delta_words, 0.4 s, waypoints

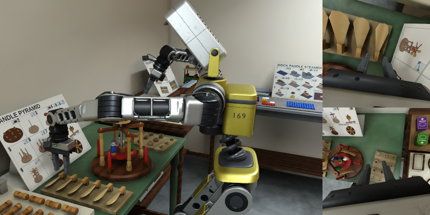R -65 357 1464, -48 88 3, 6 0 100, 33. L -374 577 1065, 0 100 0, -92 0 38, 36. Base. Camera 642, 1 29 96, 100 -2 0

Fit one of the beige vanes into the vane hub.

R right 0 L left 1 down 21 near 2 B500500500
